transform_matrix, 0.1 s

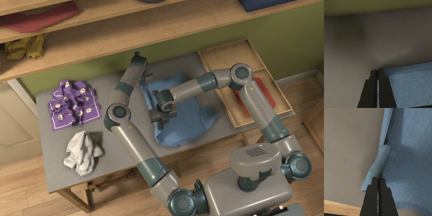R 491 195 890, 0 9 -100, 4 -99 -9, 4. L 814 210 834, 21 -3 -98, 3 -100 4, 5. Base. Camera -106 368 2191, 47 -14 -87, -30 -95 -1
right matrix: 0.999 0.036 0.004 0.491 0.036 -0.995 0.094 0.195 0.008 -0.093 -0.996 0.890; gripper: 0.004
left matrix: 0.978 0.034 0.208 0.814 0.041 -0.999 -0.028 0.210 0.207 0.036 -0.978 0.834; gripper: 0.005
base: 0.000 0.000 0.000

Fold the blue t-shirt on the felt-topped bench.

right matrix: 0.999 0.035 -0.003 0.494 0.035 -0.984 0.174 0.164 0.003 -0.174 -0.985 0.894; gripper: 0.000
left matrix: 0.977 0.034 0.212 0.815 0.018 -0.997 0.081 0.197 0.214 -0.075 -0.974 0.838; gripper: 0.006
